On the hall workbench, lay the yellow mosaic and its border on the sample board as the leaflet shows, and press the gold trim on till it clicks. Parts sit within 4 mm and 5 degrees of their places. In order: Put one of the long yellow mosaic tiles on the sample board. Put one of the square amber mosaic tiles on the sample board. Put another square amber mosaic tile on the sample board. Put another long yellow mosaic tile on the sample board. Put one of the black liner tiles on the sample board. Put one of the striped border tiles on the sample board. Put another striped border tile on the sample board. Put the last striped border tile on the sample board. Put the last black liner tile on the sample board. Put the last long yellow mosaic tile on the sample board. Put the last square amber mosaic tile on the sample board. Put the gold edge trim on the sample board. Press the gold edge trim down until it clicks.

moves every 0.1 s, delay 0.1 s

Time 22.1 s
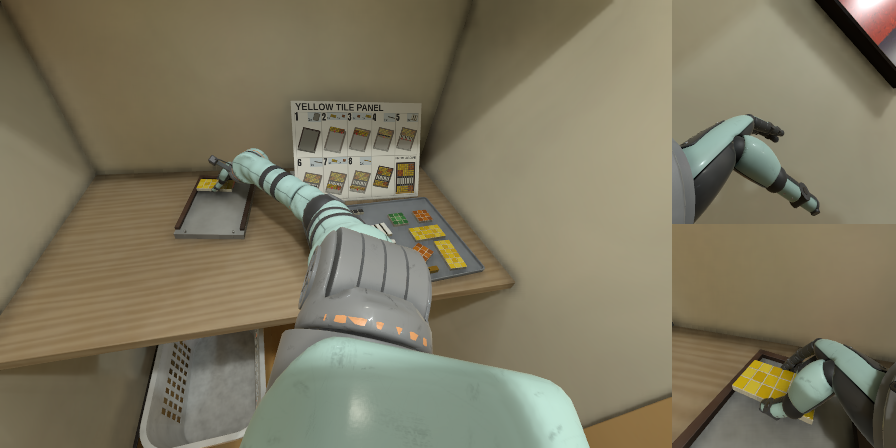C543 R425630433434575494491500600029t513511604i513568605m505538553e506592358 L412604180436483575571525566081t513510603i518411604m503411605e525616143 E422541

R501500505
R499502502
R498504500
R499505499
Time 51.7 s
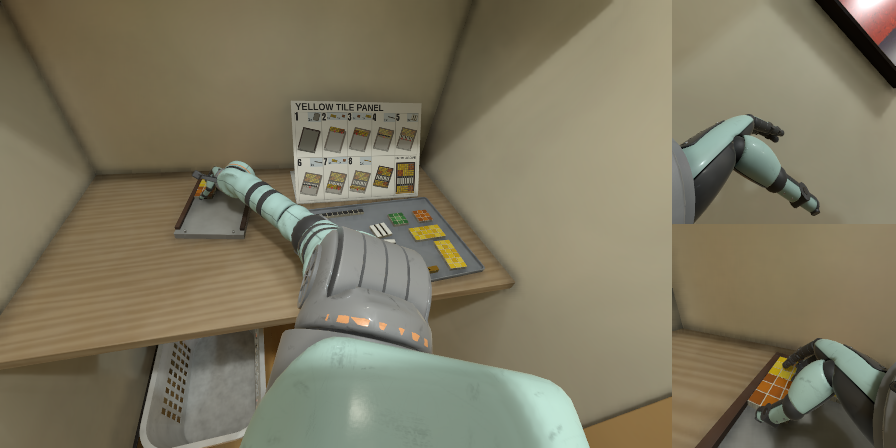C543 R418631429434575506492485599041t513503605i513576605m505536562e502600352 L412604180436483575571525566081t513510603i518411604m503411605e525616143 E422541

R545490484499510501500
R552494483499512501500
R552495484499512501500
R552495484499512501500
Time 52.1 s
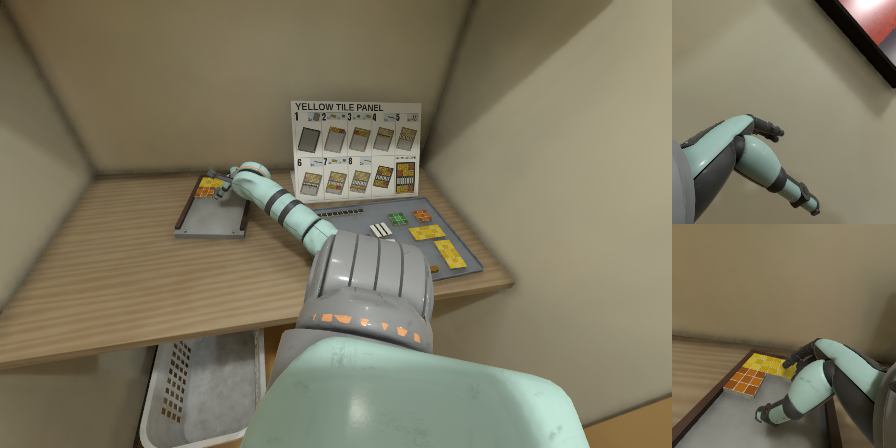C542 R435626423435575514506487599041t513503605i513576605m505536562e518609346 L412604180436483575571525566081t513510603i518411604m503411605e525616143 E422541

R551495483499512501500
R551495483499512500500e532511475
R551496483499512500500e530509475
R551497484499512501500e528508472
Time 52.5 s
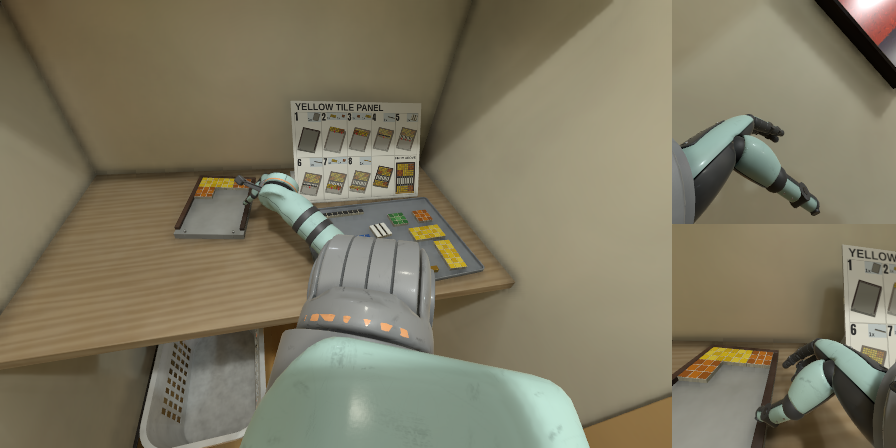C542 R458624416437574525524488596041t513503605i513576605m505536562e533615335 L412604180436483575571525566081t513510603i518411604m503411605e525616143 E422541

R551498484499512501500e526507471
R551498483498513501500e524506470
R551499483498513500500e523504469
R551500484499512500500e522502468
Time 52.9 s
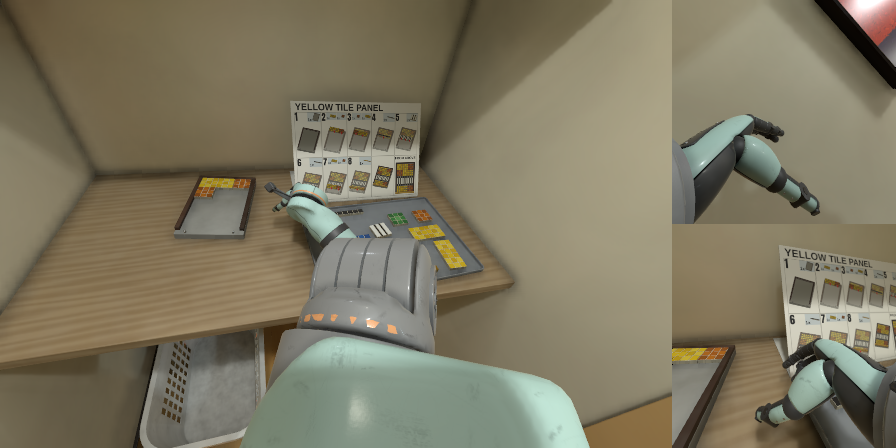C542 R480624409442573535542491590041t513503605i513576605m505536562e545618322 L412604180436483575571525566081t513510603i518411604m503411605e525616143 E422541

R550500484499512501500e521501468
R551500484499512501500e520499468
R550499484499512500500e518497468
R550500484499513500500e523490471
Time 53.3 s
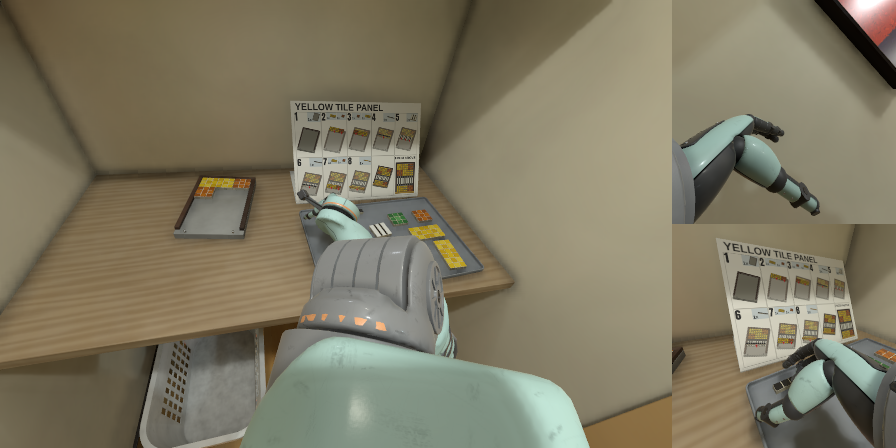C542 R503624403448573544558492581041t513503605i513576605m505536562e555618308 L412604180436483575571525566081t513510603i518411604m503411605e525616143 E422541

R551500484498513501500e535478476
R551500484498512501500e541469479
R550499484499512500500e535470477
R549500484499512500500e521480473
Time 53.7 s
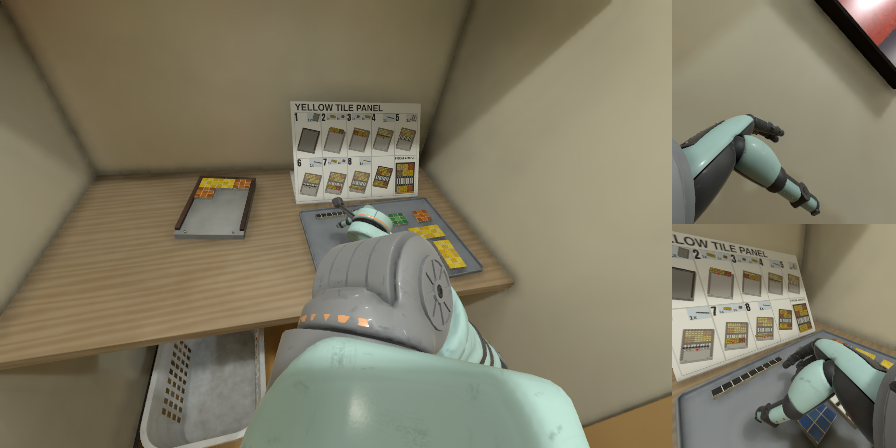C542 R526624396456573552572495569041t513503605i513576605m505536562e569610297 L412605180436483575571525566081t513510603i518411604m503411605e525616143 E422541

R549500485499512501500e511487471
R549502485499512501500e507489471
R549505485499512500500e505490473
R549506485498512500500e504490475
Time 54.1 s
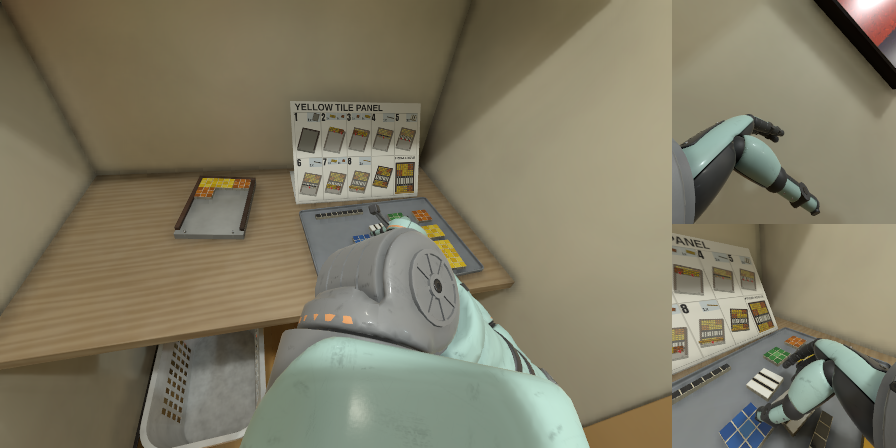C542 R549625389465573558584497554041t513503605i513576605m505536562e576602284 L412604180436483575570525566081t513510603i518411604m503411605e525616143 E422541

R549505485498512501500e502491478
R548505485499512501500e507484482
R547506485499512500500e511479485
R544505486499511500500e510480489
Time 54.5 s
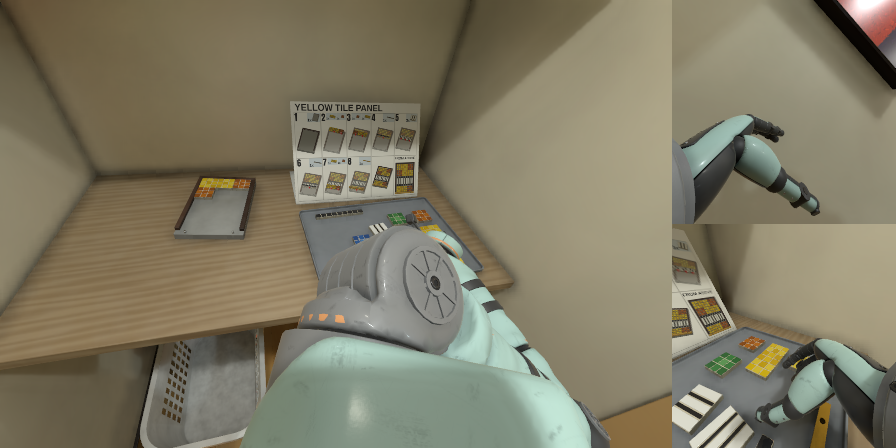C542 R571628383475574562592499538041t513503605i513576605m505536562e578596274 L412605180436483575571525566081t513510603i518411604m503411605e525616143 E422541

R538504488499510500500e509481493
R528502491499508500500e506487496
R519501494499505500500
R509500497
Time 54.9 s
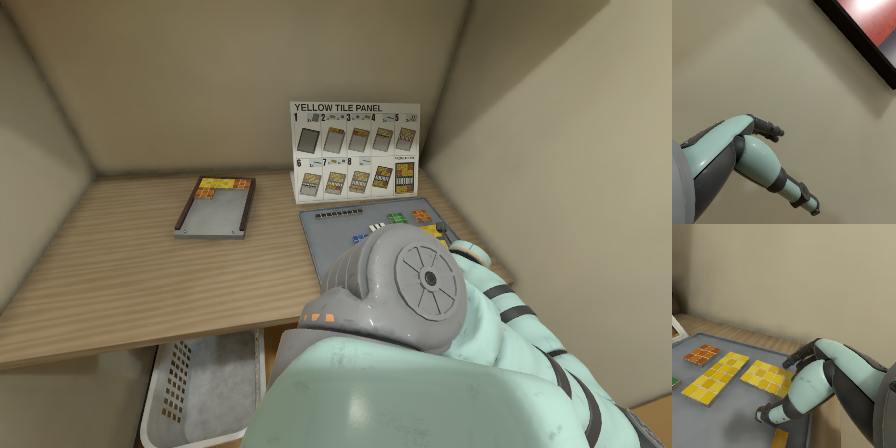C542 R587630378483575564597500525041t513503605i513576605m505536562e582588270 L412604180436483575570525566081t513510603i518411604m503411605e524616143 E422541

hold
hold
R499499501
hold
R500501503
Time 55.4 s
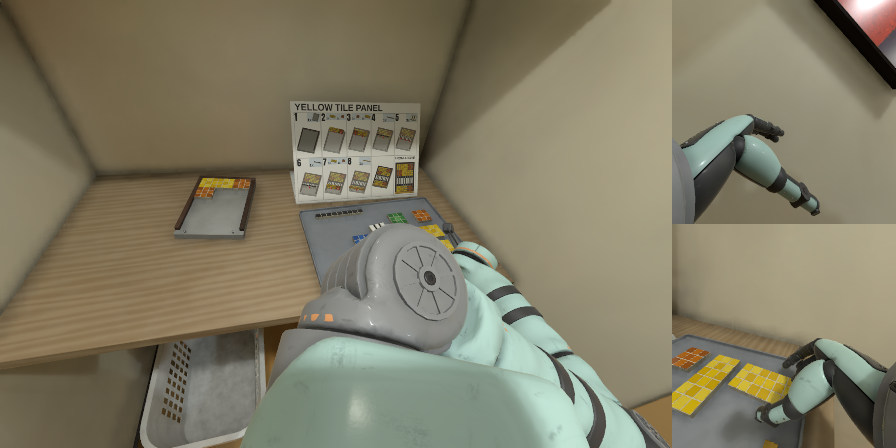C542 R592630377485575564597500522041t513503605i513576605m505536562e582588270 L412604180436483575571525566081t513510603i518411604m503411605e524616143 E422541

R501504508e494514506
R502506513e493517510
R503507514500501500500e497511513
R502508512e499507512
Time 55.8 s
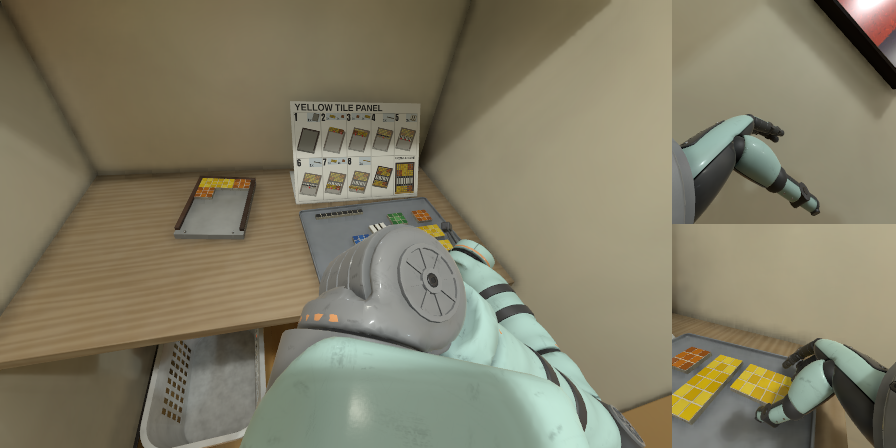C542 R593633381485575564597500522041t513503605i513576605m505536562e581592273 L412605180436483575571525566081t513510603i518411604m503411605e524616143 E422541

R501509509
R500508505
R499507501
R499505500
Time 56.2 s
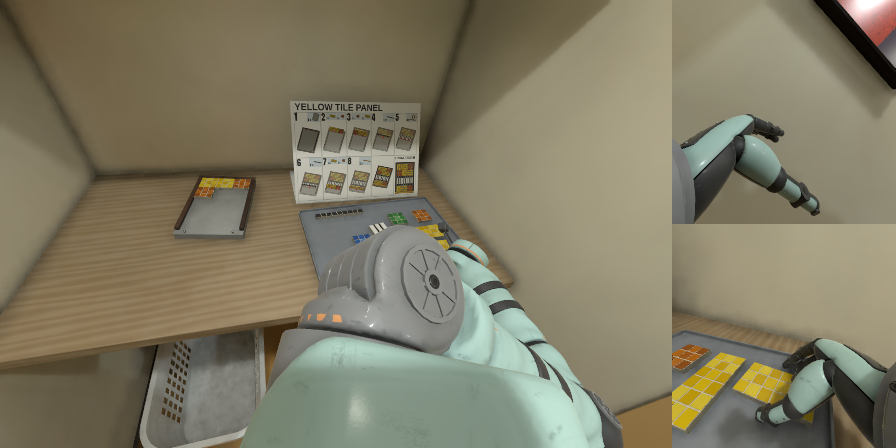C542 R593636384485575564598500522041t513503605i513576605m505536562e580595277 L412604180436483575571525566081t513510603i518411604m503411605e524616143 E422541

hold
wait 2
Rt499505500i499495500
Rt499510500
hold
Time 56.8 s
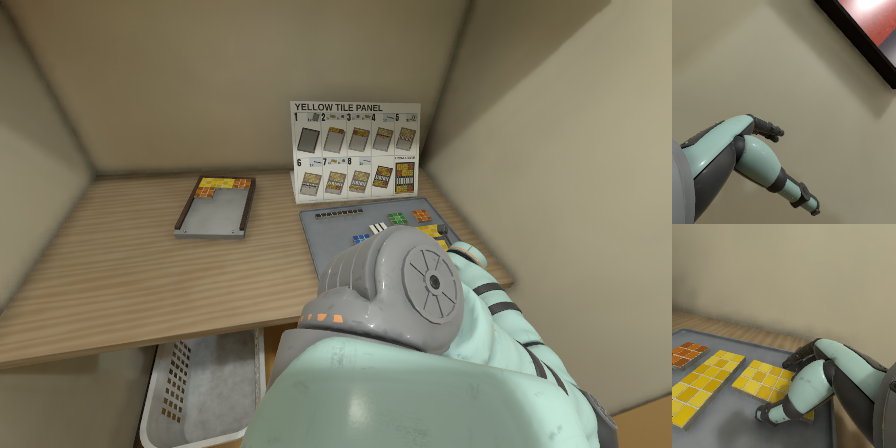C542 R594638384486575564598500522038t513504605i513574605m505536562e580596277 L412604180436483575571525566081t513510603i518411604m503411605e525616143 E422541

Rt499503500i499495500
Rt499497500i500495500
Ri500495500
Ri500495500
Rt499501500i500498500
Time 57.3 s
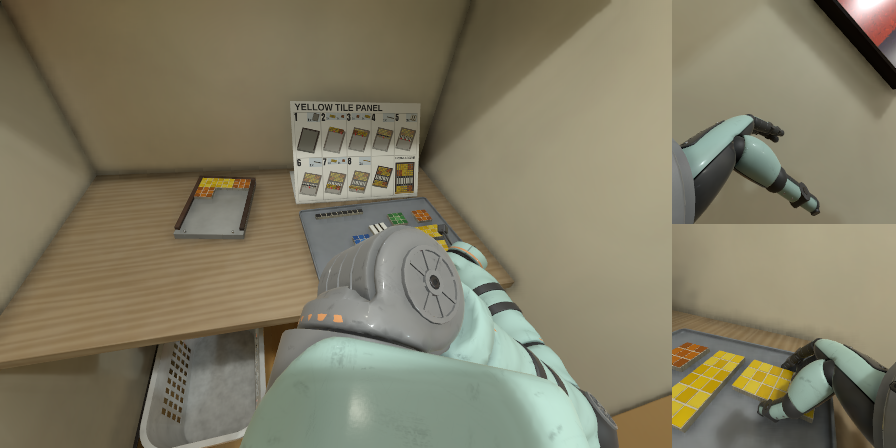C542 R594638384486575564598500522033t514508605i513570605m505536562e579596277 L412604180436483575571525566081t513510603i518411604m503411605e525616143 E422541

Rt499508500i500493500m500500499
Rt500513499i501488499m500500497
R499496500t500513498i501487498
R498489501t500514498i501486498m500500497
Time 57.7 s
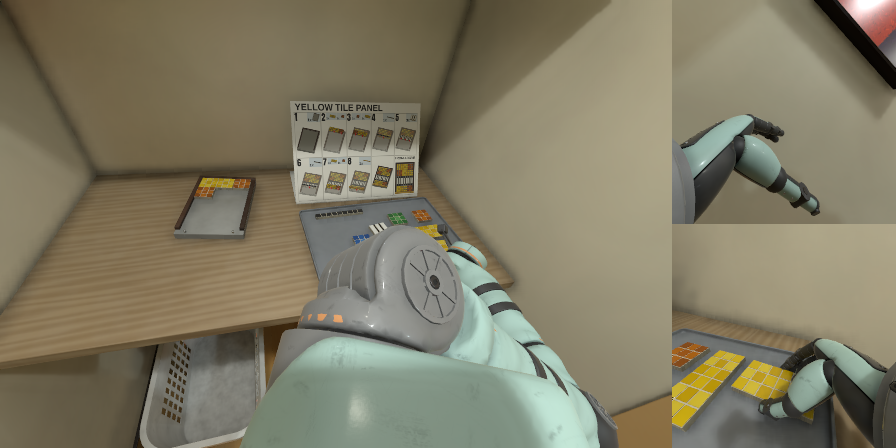C542 R593638384485575564598500522029t513510605i513568605m505536560e580596277 L412604180436483575571525566081t513510603i518411604m503411605e525616143 E422541

R488482504500497499500t501514498i501485498m500500497
R471480508500492499500
R458483511500489499500m500500497e505495509
R452486512499487499500
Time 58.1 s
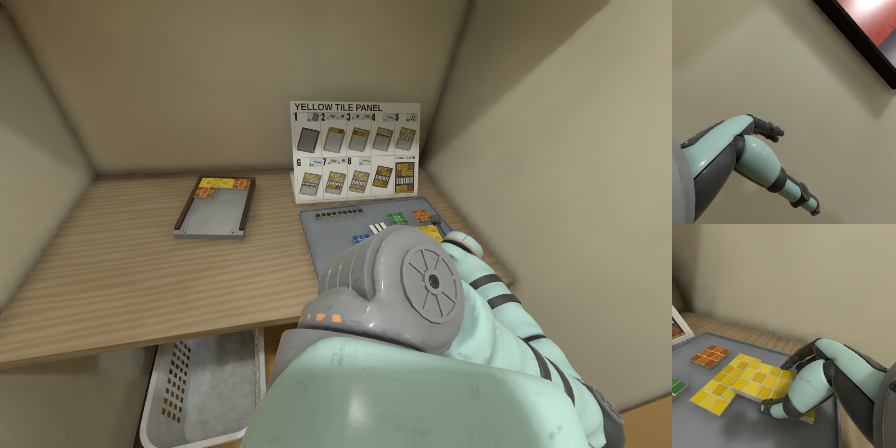C542 R585631386481575563596499529029t513510604i513567605m505536557e581594278 L412604180436483575570525566081t513510603i518411604m503411605e524616143 E422541

R451489513499487499500
R451490514499487500500m500501498
R452489513500487500500e501500522
R451490513500486500500e501499524
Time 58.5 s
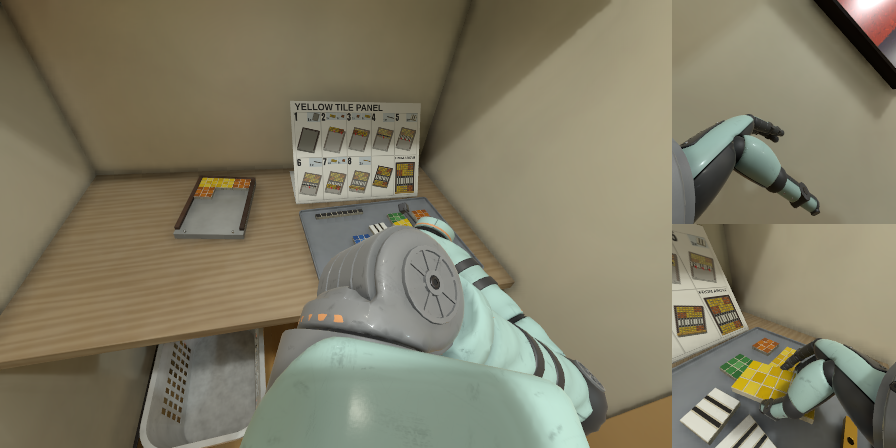C542 R563627392470577557588499547029t513510604i513567605m505537554e582594285 L412604180436483575570525566081t513510603i518411604m503411605e525616143 E422541

R451491513499486499500e499502526
R451493513499487499500e497503529
R450495513500487500500e495503530
R450497513500487499500
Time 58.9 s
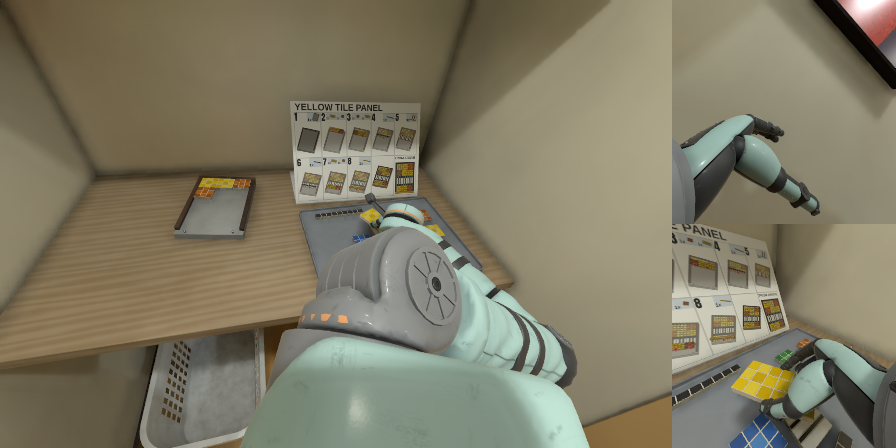C542 R541624398460577549577498564029t513510604i513567605m505537553e581595297 L412604180436483575571525566081t513510603i518411604m503411605e525616143 E422541

R450498513499487499500
R450498513499486500500e489502534
R451497513500486500500e488499534
R451497513500487499500e484501534
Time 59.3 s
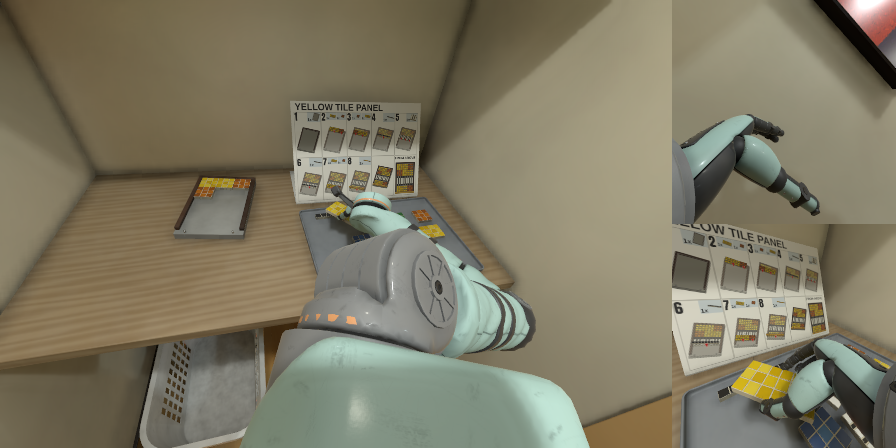C542 R518624404452578539561498579029t513510604i513567605m505537553e576597312 L412604180436483575571525566081t513510603i518411604m503411605e525616143 E422541

R451498513499487499500e481501535
R451498513499487499500e480499534
R451497513500487500500e478497534
R451497513500487500500
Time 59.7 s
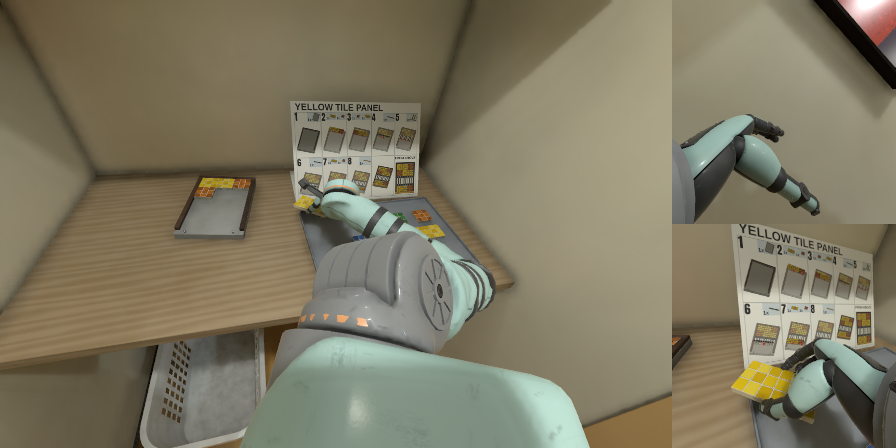C542 R499624409447580530547498588029t513510604i513567605m505537553e568598327 L412604180436483575571525566081t513510603i518411604m503411605e525616143 E422541

R450499513499487499500
R450500513499487499500
R451501513499486500500t502514498i500486498m500501499
R452502512500486500500e469492526
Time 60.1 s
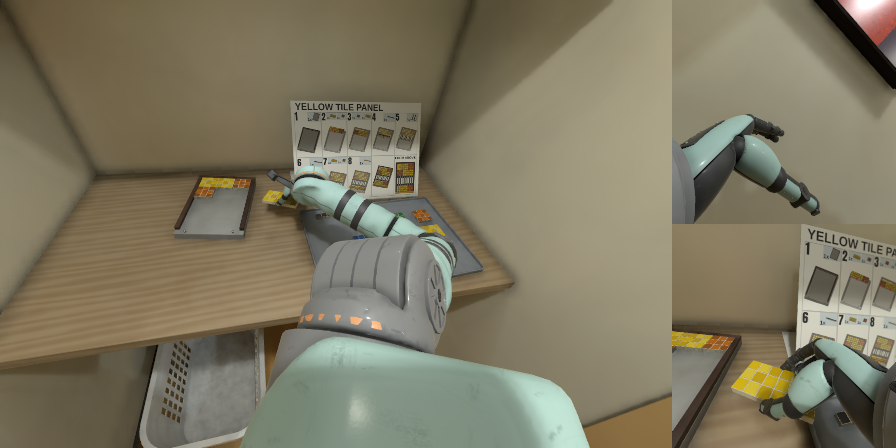C542 R474625415443581516525499597029t513510604i513567605m505537553e556596341 L412604180436483575571525566081t513510603i518411604m503411605e525616143 E422541

R451503512500487500500e465492525
R451503513499487499500e461492523
R454503512500488499500e461493520
R458502510500489500500
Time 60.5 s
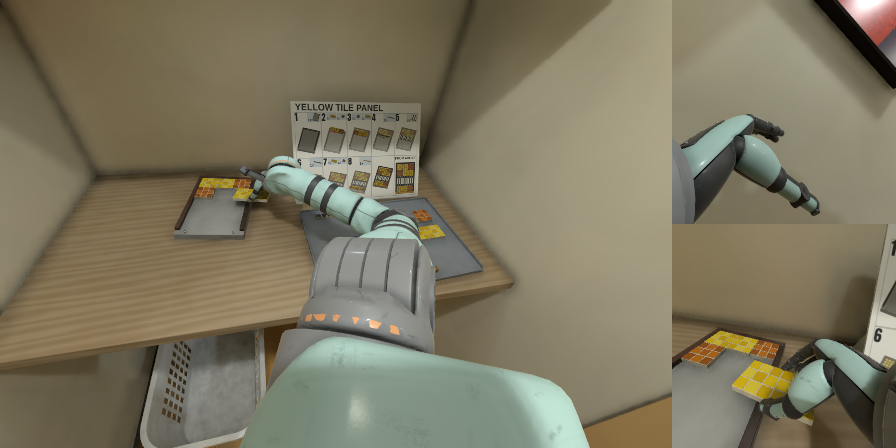C542 R454627420442582505507500600030t514510604i512567605m505538552e540593353 L412605180436483575571525566081t513510603i518411604m503411605e525616143 E422541

R466501508500491500500
R477499506500494500500
R487499503500496500500
R495499500
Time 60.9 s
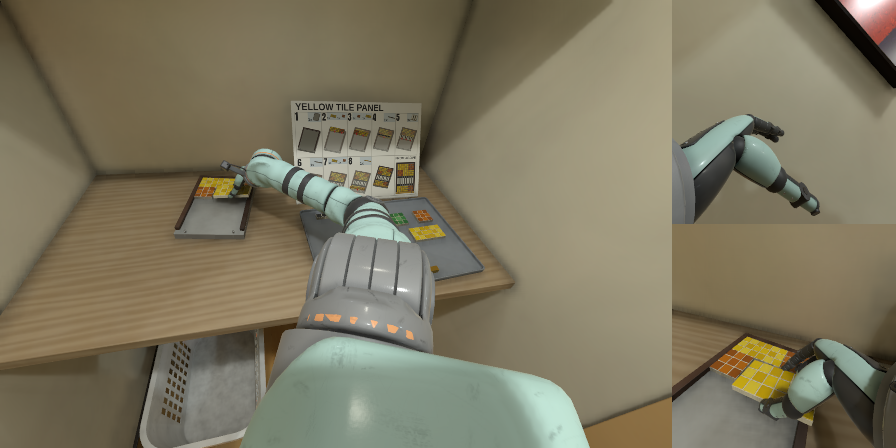C543 R439628424443582496493500600030t514510604i512567605m505538552e526591358 L412604180436483575571525566081t513510603i518411604m503411605e525616143 E422541

hold
hold
Rt499514498i502486498
hold
hold
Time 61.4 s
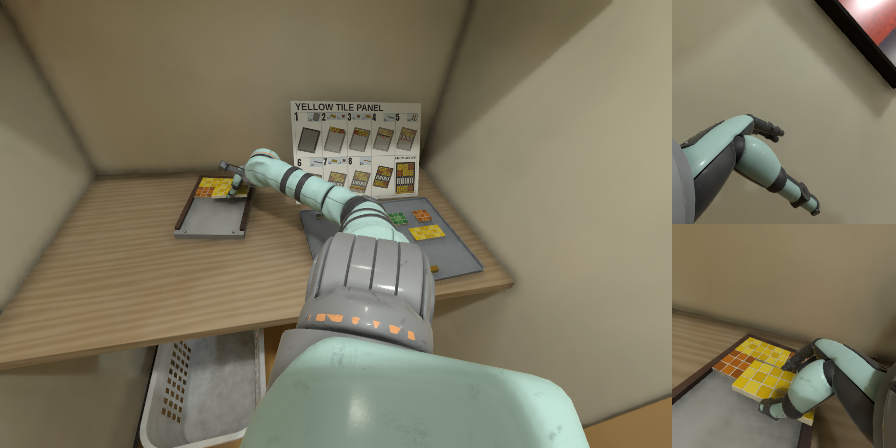C543 R438629425443582496492500600030t514510604i512567605m505538552e524591358 L412604180436483575571525566081t513510603i518411604m503411605e525616143 E422541

hold
hold
hold
R500499497500500501500
R500500495
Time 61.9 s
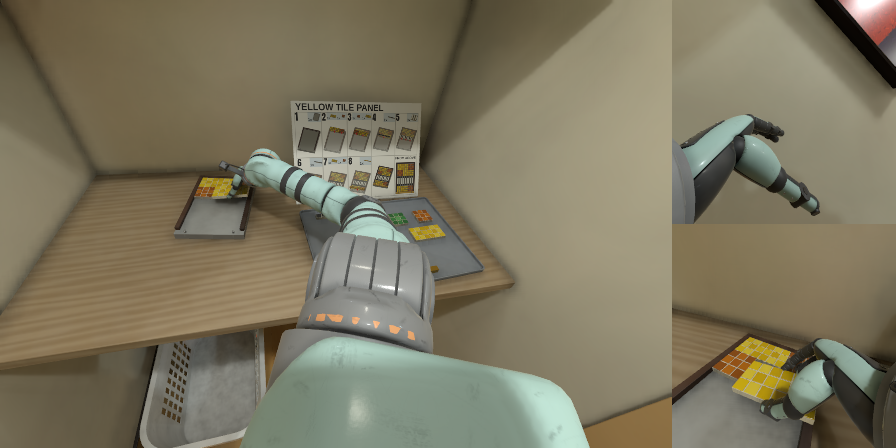C543 R438629425443582496492500600030t512510604i512567605m505538552e524591358 L412604180436483575571525566081t513510603i518411604m503411605e525616143 E422541

R500501497500499501500
R500501500
R500504500
R499506499
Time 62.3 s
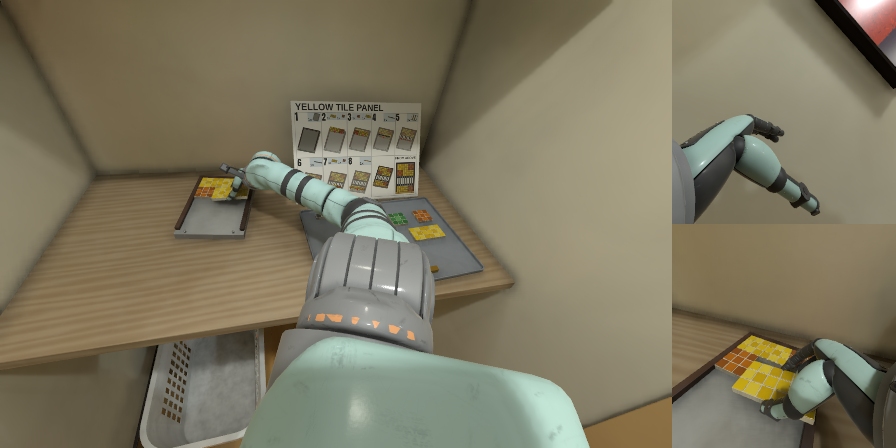C542 R438630424442581495491500600030t512510604i512567605m505538552e524592358 L412604180436483575571525566081t513510603i518411604m503411605e525616143 E422541

R497504499
R495500498
R496498498
R498498499
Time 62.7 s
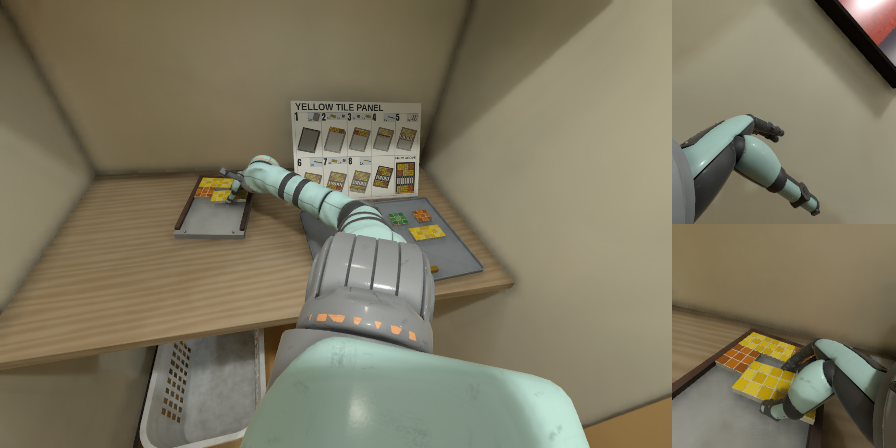C543 R437633424442581495491500600030t512510604i512567605m505538552e523593357 L412604180436483575571525566081t513510603i518411604m503411605e525616143 E422541

R499500499500500503500t502515498
R500501499499500505500
R501502499499500506500
R501501499500500506500
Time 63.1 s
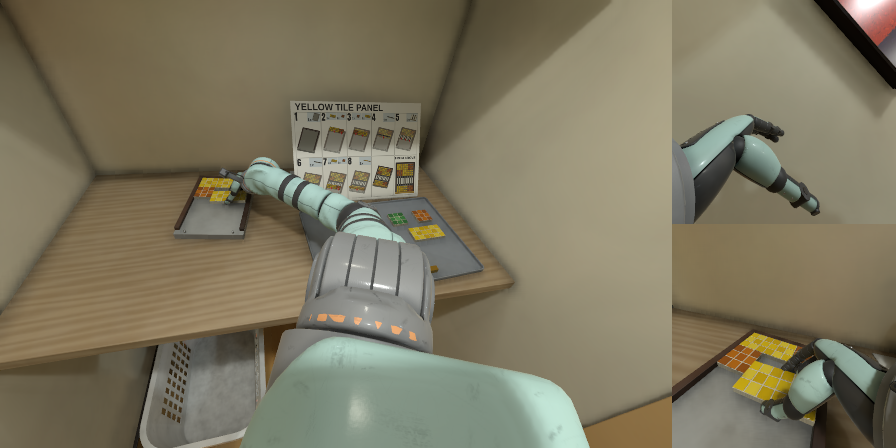C542 R436633424439579494491500600030t512510604i512567605m505538552e522594357 L412604180436483575571525566081t513510603i518411604m503411605e525616143 E422541

R501500499500500504500
R501500499500500502500
hold
hold
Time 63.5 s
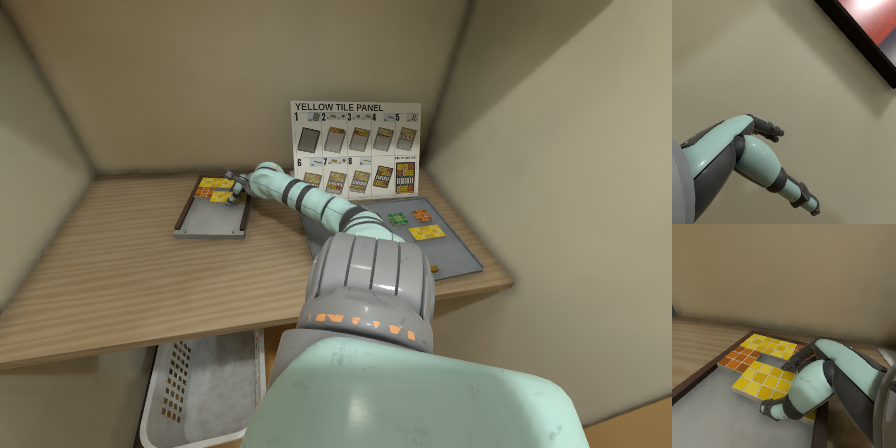C543 R436634424434575494491500600030t512510604i512567605m505538552e524595356 L412604180436483575571525566081t513510603i518411604m503411605e525616143 E422541

hold
Rt501507500i501493500
Rt500499500i500499500
Ri500501500
Rt500499500i500501500
Rt500499500i500502500
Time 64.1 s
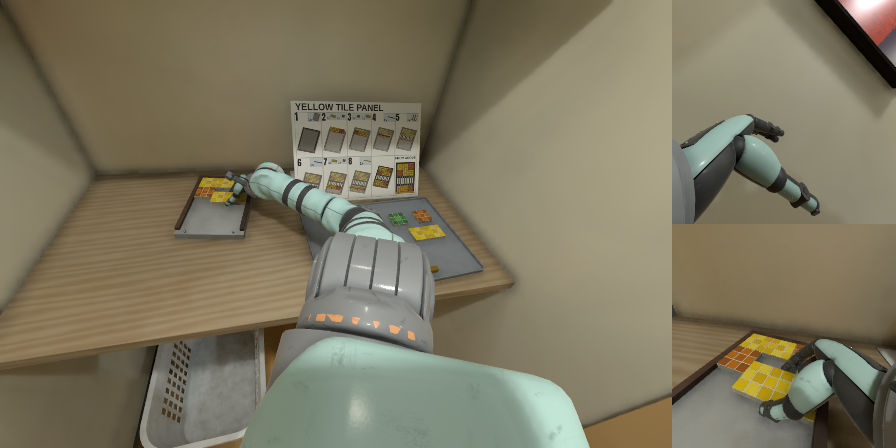C543 R436634424434575494491500600033t512508604i512568605m505538552e524595356 L412604180436483575571525566081t513510603i518411604m503411605e525616143 E422541

R500498499t500498500i500503500
Rt500494500i500507500m500499504
Rt501495500m500500505
Ri501503500m500500505
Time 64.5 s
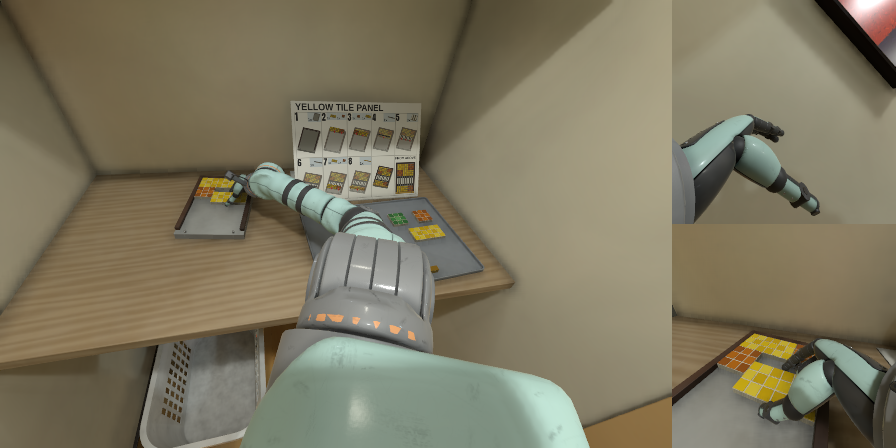C542 R436634424434575494491500600037t512506604i512572605m505538553e524595356 L412604180436483575571525566081t513510603i518411604m503411605e525616143 E422541

Rm500500505
R501496499504500501500m500499504
R501494498512500501500m500499504
R500493500513500501500t500501500
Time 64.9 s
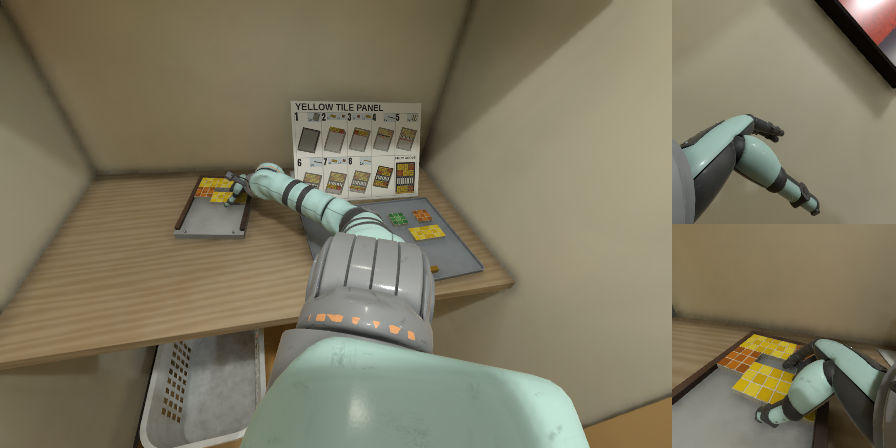C542 R436634424434575496491498600042t513502604i513575605m505537560e524596355 L412604180436483575571525566081t513510603i518411604m503411605e525616143 E422541

R499495504507500501500
R499498508
R499499510
R499498511
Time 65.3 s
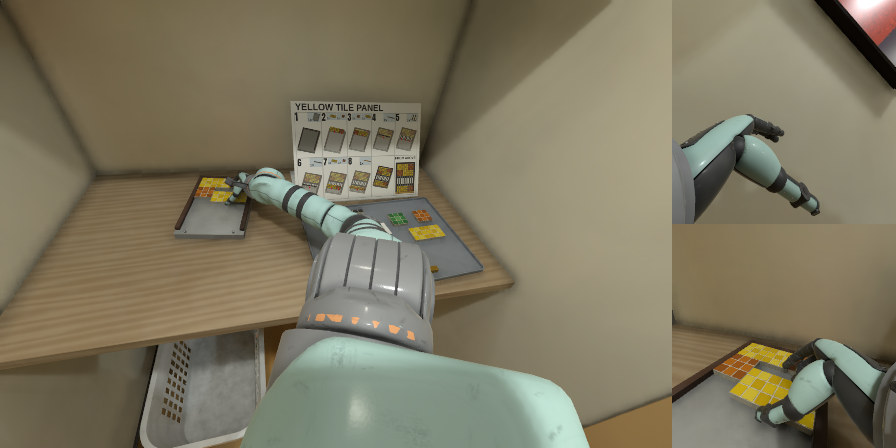C542 R436633426433574505491486599041t513503604i513575605m505537562e524598354 L412604180436483575571525566081t513510603i518411604m503411605e525616143 E422541

R500498510t499501500
R500498506
R500497503
hold
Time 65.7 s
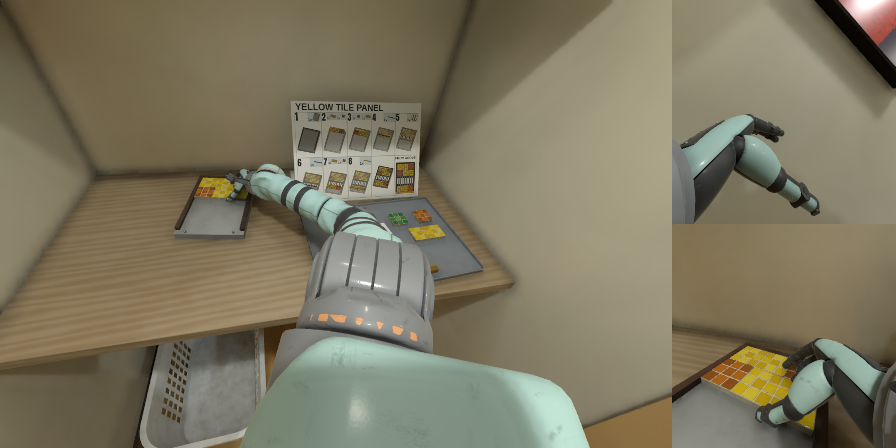C542 R435633430433574505491486599041t513503604i513575605m505537562e521596356 L412604180436483575571525566081t513510603i518411604m503411605e525616143 E422541

hold
hold
R504488495t500501500i500495500
R511480489i500489500
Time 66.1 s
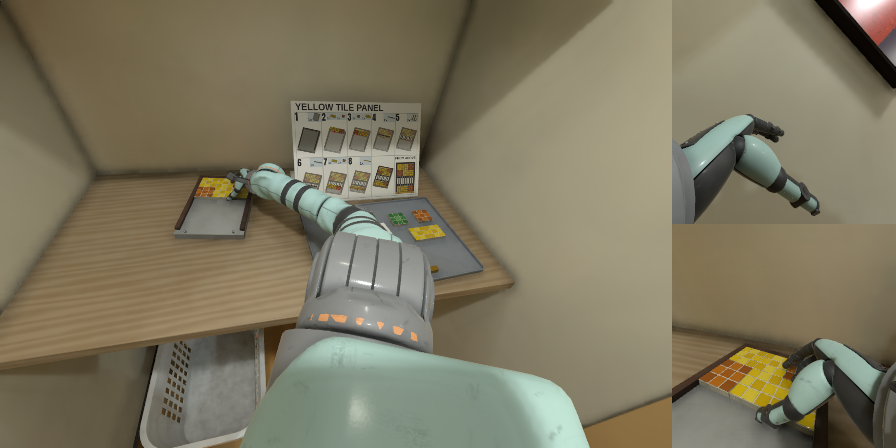C542 R436632431433574505491486599041t512502604i513575605m505537562e521595356 L412605180436483575571525566081t513510603i518411604m503411605e525616143 E422541

R526483482499499500500i500488500
R539488477498497500500i500488500
R545491475498497500500t500505501i500498500
R546492475498497500500t501511500i501495499m500500498
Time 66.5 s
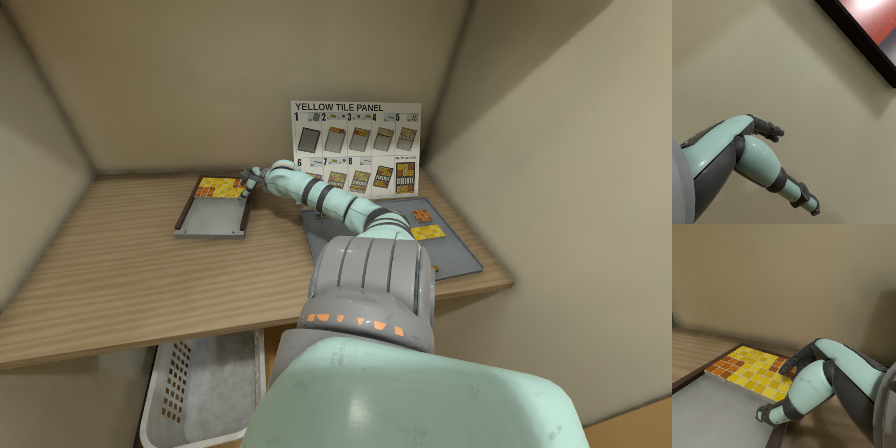C542 R446626424433574503490487599034t512503604i513562605m505537562e536594354 L412604180436483575571525566081t513510603i518411604m503411605e525616143 E422541

R547493477498496500500t500504500i500496500m501500500e549476488
R547494480498496499500t500506500m500500501
R548496485497496499500t500509500i499499500m500500501
R550498489497496500500t500504499i500497499
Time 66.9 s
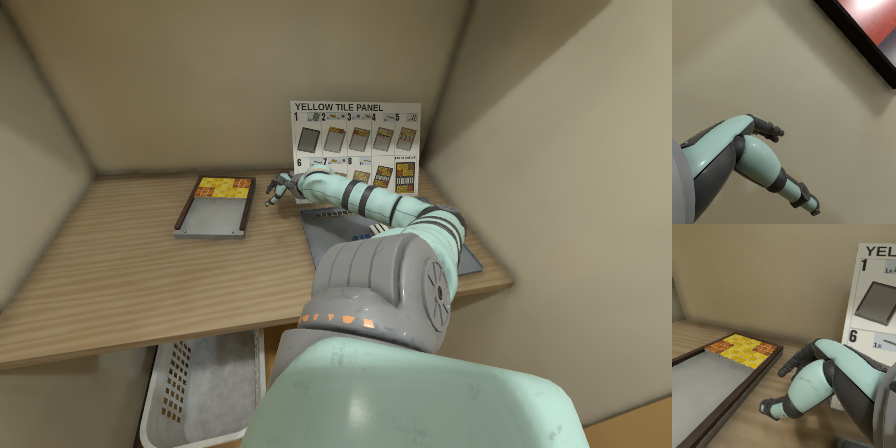C542 R467624414434575498485489598024t513510605i513558605m506537562e557585348 L412604180436483575571525566081t513510603i518411604m503411605e525616143 E422541

R551499491497496500500t501508499i501491498m500500498e528450494
R551499493497497499500t500503500i500501500m499500500e525464488
R551499495498497499500t500504501m500500501e525498474
R551500497498497500500t500502500i500501500m500500501
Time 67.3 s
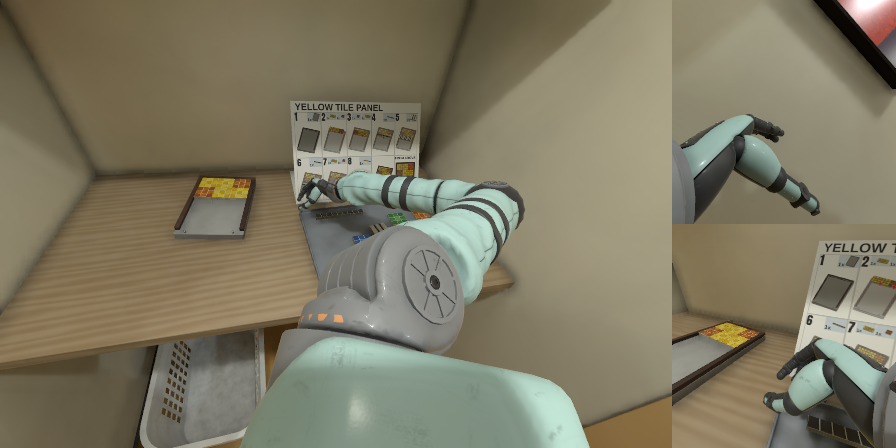C542 R492624410435576491480494598014t513519604i513555605m505537562e571568343 L412605180436483575571525566081t513510603i518411604m503411605e525616143 E422541

R549504503497496500500t500507499i501493499m500500498
R546509511497496499500t500501500i500501501m500500499
R541511514498496499500i499504501m500500501
R535509514498497500500
